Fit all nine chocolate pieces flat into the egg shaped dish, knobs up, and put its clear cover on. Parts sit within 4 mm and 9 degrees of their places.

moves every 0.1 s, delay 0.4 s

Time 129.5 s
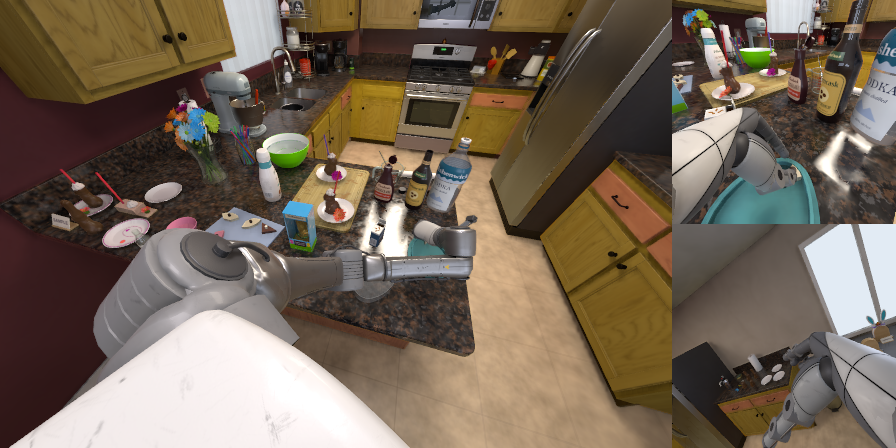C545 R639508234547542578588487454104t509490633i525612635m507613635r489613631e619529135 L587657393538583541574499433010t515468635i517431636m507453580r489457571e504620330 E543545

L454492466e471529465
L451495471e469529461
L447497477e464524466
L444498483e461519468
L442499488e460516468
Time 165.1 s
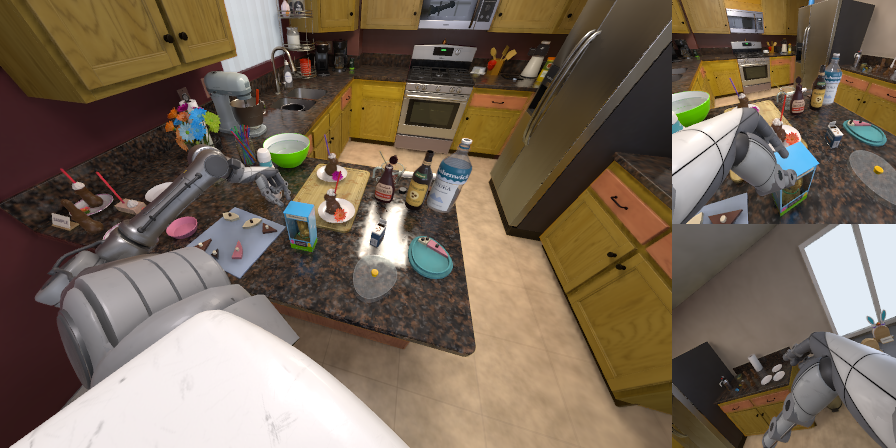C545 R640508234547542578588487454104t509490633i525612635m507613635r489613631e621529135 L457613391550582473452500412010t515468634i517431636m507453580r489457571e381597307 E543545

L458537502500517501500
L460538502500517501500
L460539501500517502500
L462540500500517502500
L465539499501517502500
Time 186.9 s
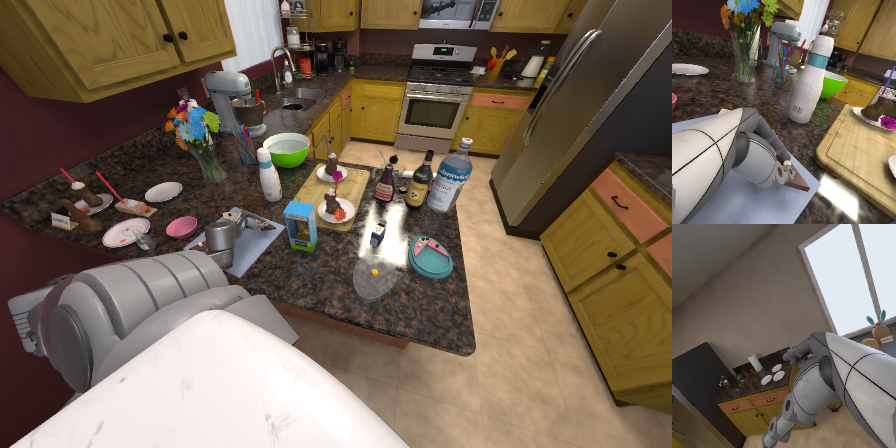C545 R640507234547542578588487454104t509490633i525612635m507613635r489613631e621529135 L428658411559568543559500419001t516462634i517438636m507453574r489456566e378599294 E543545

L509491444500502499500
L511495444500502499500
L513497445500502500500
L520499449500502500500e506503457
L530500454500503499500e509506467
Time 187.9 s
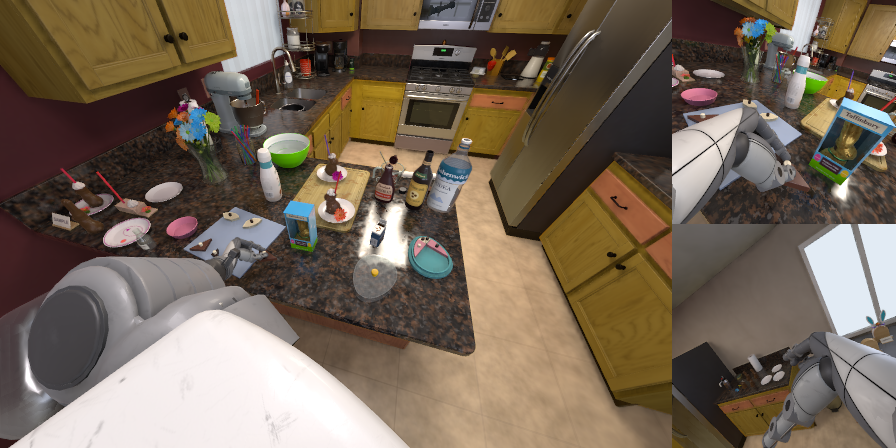C545 R640508234547541578588487454104t509490633i525612635m507613635r489613631e621529136 L443646362561568541556500417001t516462634i517438636m507453574r489456566e373591255 E543545

L557501498499502499500e527543530
L556500502499502499500e533544533
L555500504499502500500e537543533
L555500507500502500500e543541533
L556500508500503500500e547538533
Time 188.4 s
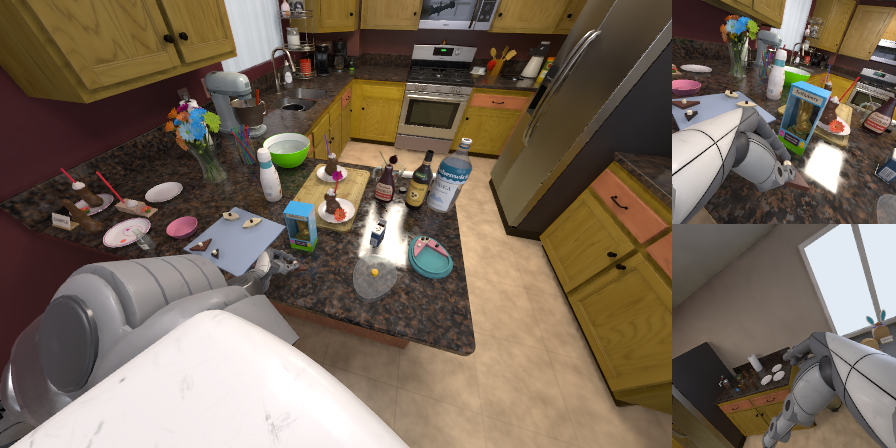C545 R640507234547542578588487454104t509490633i525612635m507613635r489613631e621529136 L471646354562568540554501416001t516462634i517438636m507453574r489456566e382608258 E543545

L555501510e549534533
L554500511e551530532
L554500512500502500500e552525530
L554500512e552521528
L553500513499502499500e552516526
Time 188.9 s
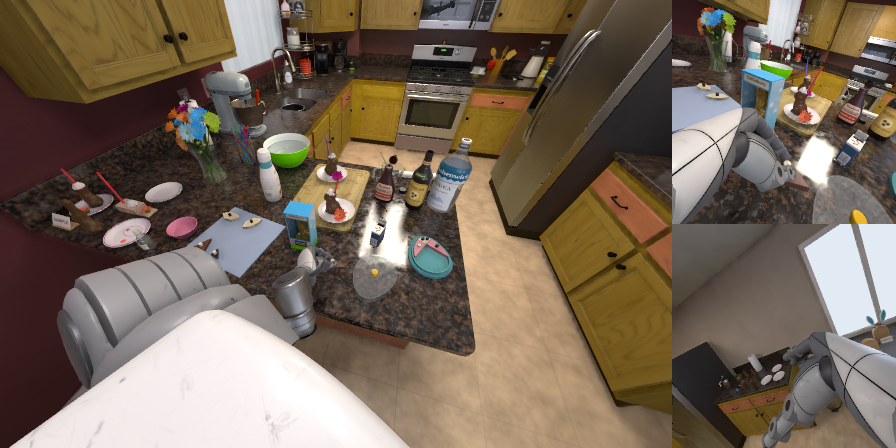C545 R640508234547542578588487454104t509490633i525612635m507613635r489613631e620529136 L500646357563568538551501414001t516462634i517438636m507453574r489456566e403630274 E543545

L553499513499502499500e552512525
L553500512500502500500e551509524
L553500512e551506522
L552500513500502500500e550502521
L553499513e549499520
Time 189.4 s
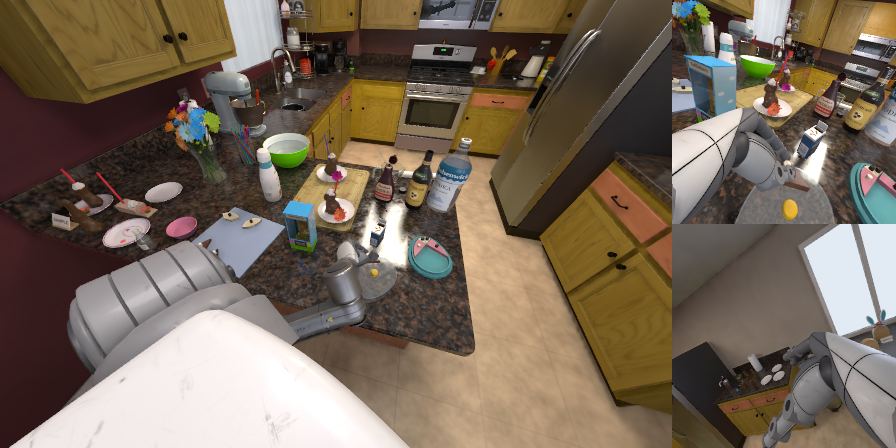C545 R640508234547542578588487454104t509490633i525612635m507613635r489613631e620529135 L529647363564568536549500413001t516462634i517438636m507453574r489456566e431643290 E543545

L553500513500502499500e548496522
L553500512e545492525
L552502513500502499500e542487529
L551504513500502500500e540485528
L547509512e536482530
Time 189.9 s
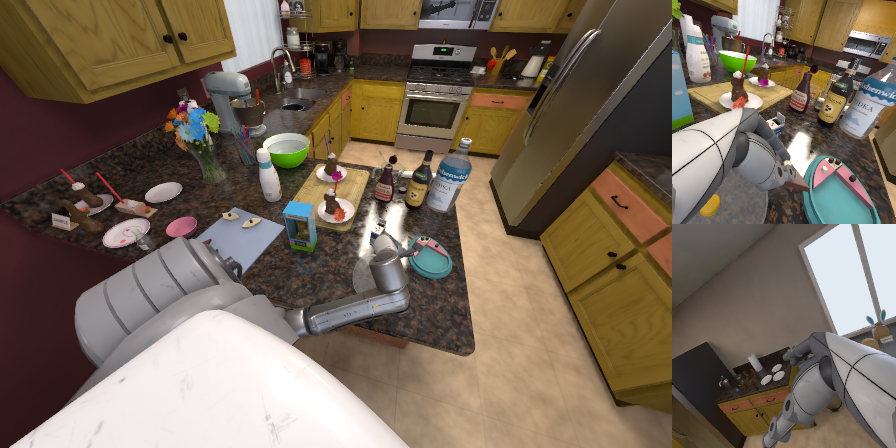C545 R639508234547542578588487454104t509490633i525612635m507613635r489613631e620529135 L558647370565568534546500411001t516462634i517438636m507453574r489456566e457645301 E543545

L541513510500501500500e532484523
L529515508e524489512
L517515505
L507513502
L502510501
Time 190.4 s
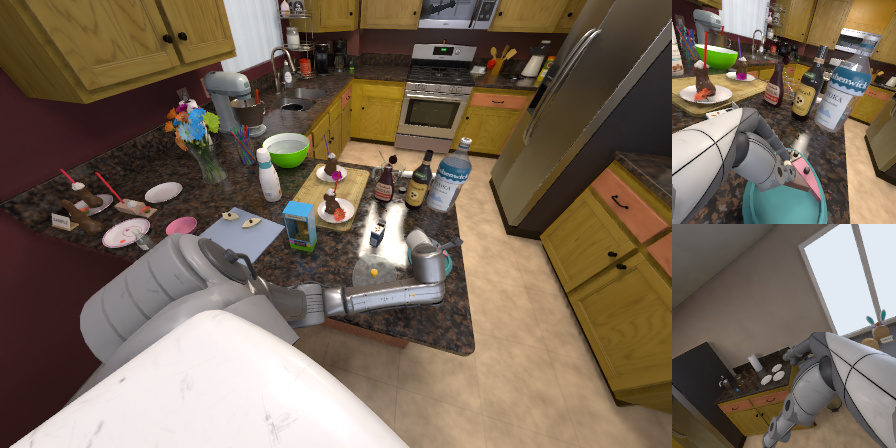C545 R639508234547542578588487454104t509490633i525612635m507613635r489613631e620529135 L585650376565568533544501410001t516462634i517438636m507453574r489456566e479638315 E543545

L499506500
hold
hold
hold
hold
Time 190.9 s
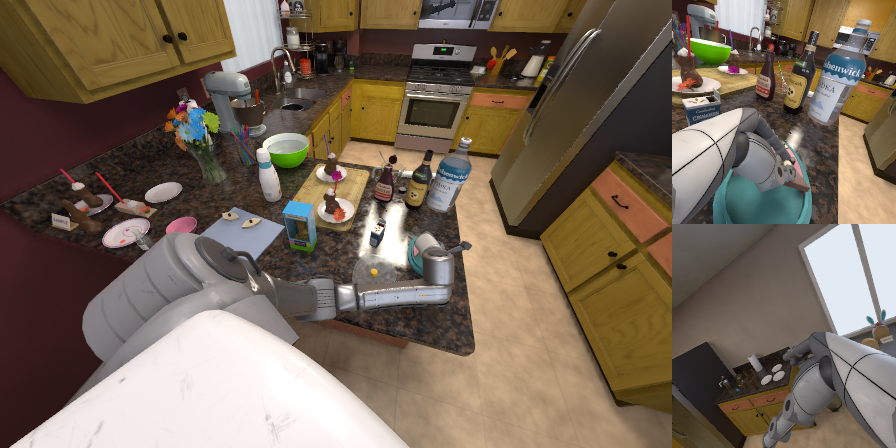C545 R639507234547542578588487454104t509490633i525612635m507613635r489613631e620529135 L593657378566568532544500410001t516462634i517438636m507453574r489456566e487635317 E543545

hold
L497499500
L497499501
hold
hold
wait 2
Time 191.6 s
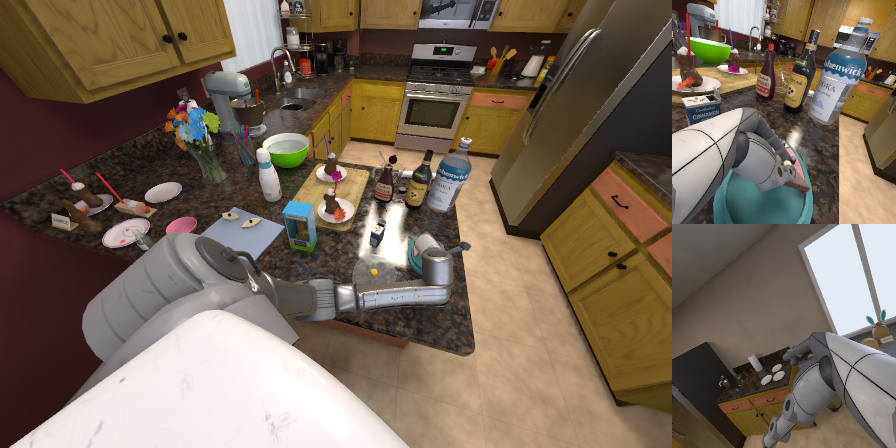C545 R639507234547542578588487454104t509490633i525612635m507613635r489613631e620529135 L592657378566568532544500410001t516462634i517438636m507453574r489456566e486636317 E543545

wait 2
L499500500500499499500
L499501501500498499500
L499502502
L498501502
L498503501
L498506500
L499508500
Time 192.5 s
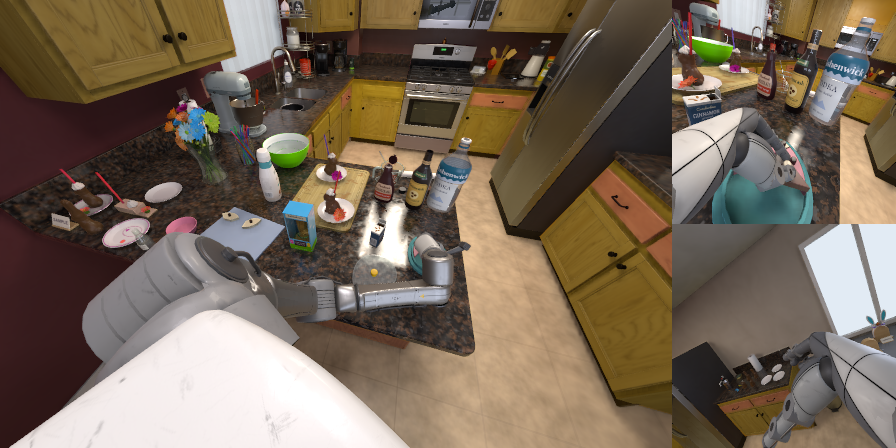C545 R639507234547542578588487454104t509490633i525612635m507613635r489613631e620529135 L592658378566568533545500411001t516462634i517438636m507453574r489456566e487636317 E543545

L499508500
L499507500
L498506500
L498504501
L499503501
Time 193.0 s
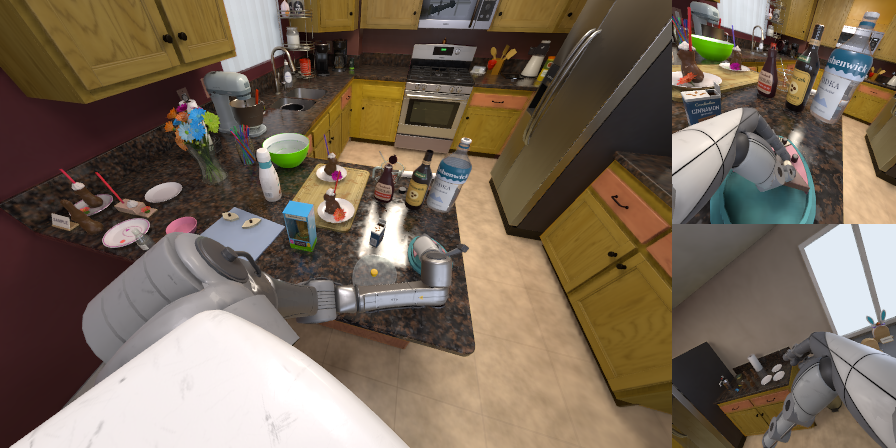C545 R639507234547542578588487454104t509490633i525612635m507613635r489613631e620529135 L592661379566568533545500411001t516462634i517438636m507453574r489456566e487636316 E543545

L500501502
L500500502
hold
hold
hold
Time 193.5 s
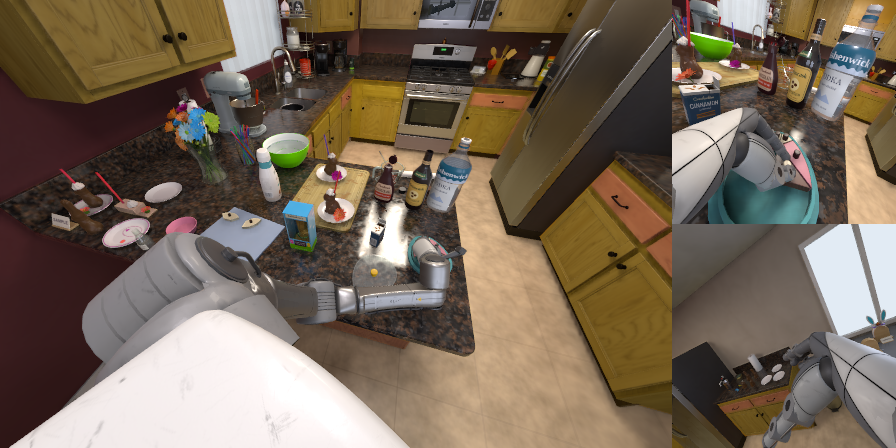C545 R639507234547542578588487454104t509490633i525612635m507613635r489613631e620529135 L592664379566568533545500411001t516462634i517438636m507453574r489456566e487636316 E543545

Lt501498499i500502499
L499498500t500501500i500501500
L499497500i500499500
L499497500i500499500
L498497500t500501500i500498500
L498496500
L498493499t499505500i499494500m500500502r500500502
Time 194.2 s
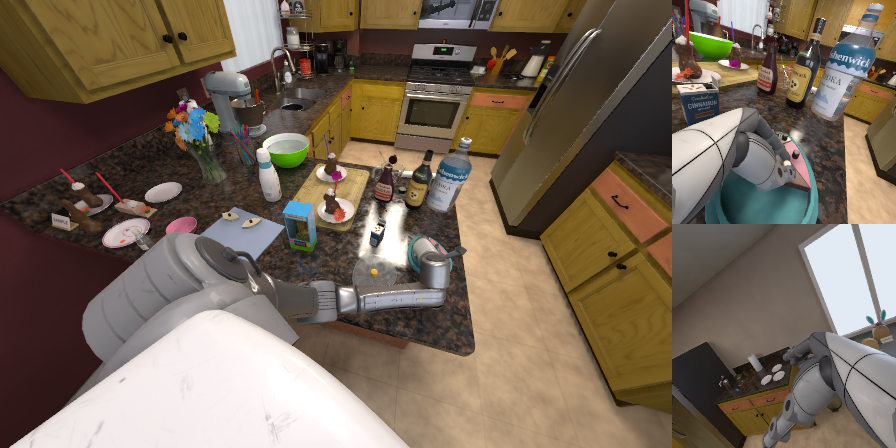C545 R639507234547542578588487454104t509490633i525612635m507613635r489613631e620529135 L593664380566568533545500411002t516463634i517438636m507453574r489456566e487636316 E543545

L496490499t499504500r500501504e499498504
L490486498m500501504r500501504e493500504
L482483496500499500500m500500502e487503501
L469483491m500500502r500500502e477508496
L457485488500498499500m500500502e466510492
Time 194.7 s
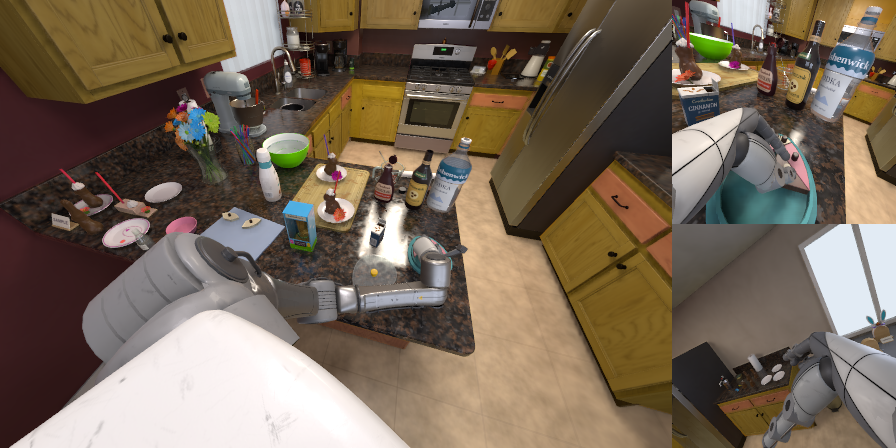C545 R639507234547542578588487454104t509490633i525612635m507613635r489613631e620529135 L593662380566568533545500411005t516465634i517435636m507453575r489456566e487636316 E543545

L448489486500497500500e460511489
L445493486500496500500e458511486
L444497486500496500500e457510484
L445499486500496500500e456507483
L445500487500496500500e455504483
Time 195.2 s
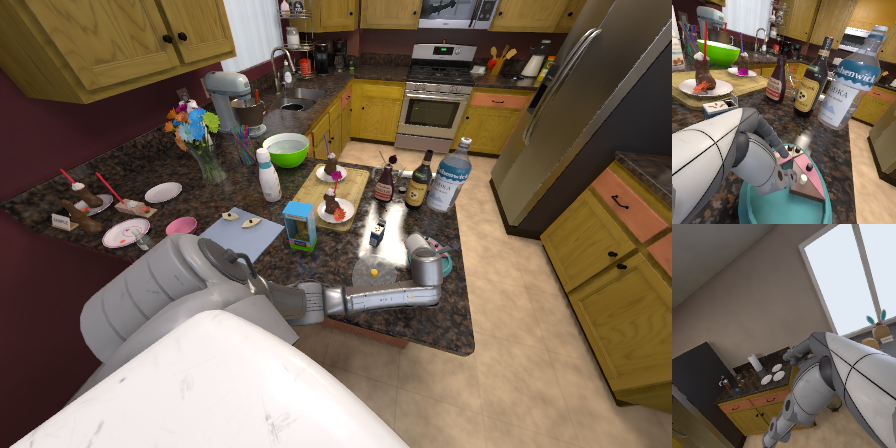C545 R639508234546542578588487454104t509490633i525612635m507613635r489613631e620529135 L581655376565568534547500412010t515468634i517431636m507453579r489457571e476639315 E543545

L443500489500496500500e454501483
L442500491500496500500e453499483
L443500492500496500500e452496483
L443501494500496500500e452492483
L443500497500495500500e452489483
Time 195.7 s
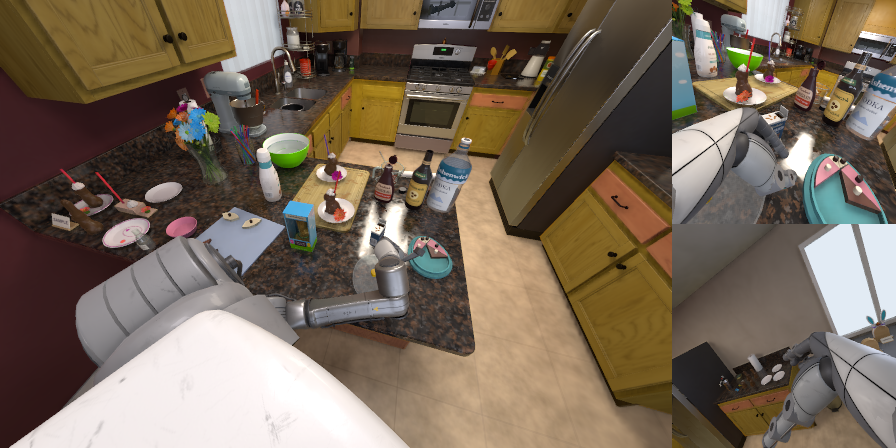C545 R639508234547542578588487454104t509490633i525612635m507613635r489613631e620529135 L553653369563568538552499415010t515468634i517431636m507453580r489457571e453643307 E543545

L443500498500495500500e452486483
L443500499500496500500e452483482
L443501500500496500500e452480482
L442501501500496500500e453477482
L443500501500496501500e455474481
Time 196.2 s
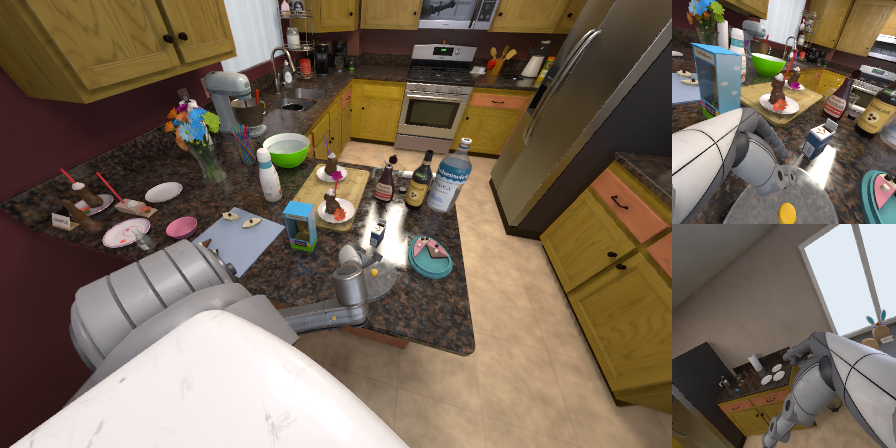C545 R639508234547542578588487454104t509490633i525612635m507613635r489613631e620529135 L524653366560568542558499419010t515468634i517431636m507453580r489457571e428640298 E543545

L444500502501496500500e457471480
L443500503501496500500e459468480
L443500503500496500500e462467480
L444500503500496500500e466466480
L444501504500496500500e470467477
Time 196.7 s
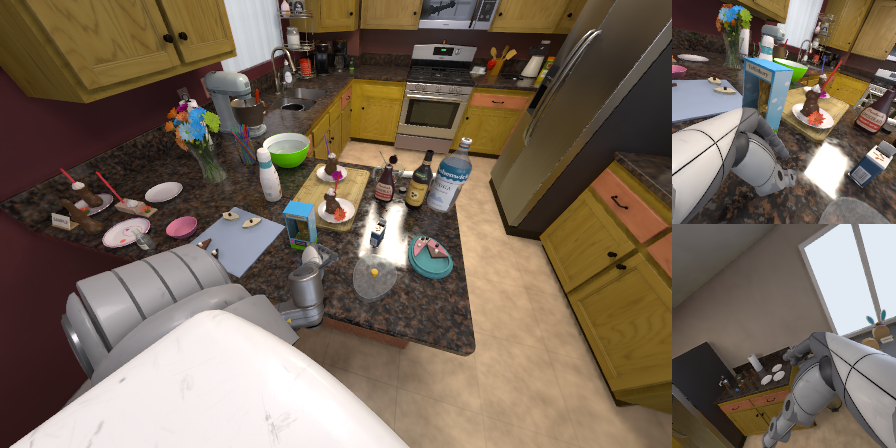C545 R640507234547542578588487454104t509490633i525612635m507613635r489613631e620529136 L494653366557568546564499423010t515468634i517431636m507453580r489457571e403628289 E543545

L443501505500496501500e480475466
L443500505500495501500e489485458
L444500505501495500500e495489457
L444500505501495500500e499493459
L444500506501496500500e499491466
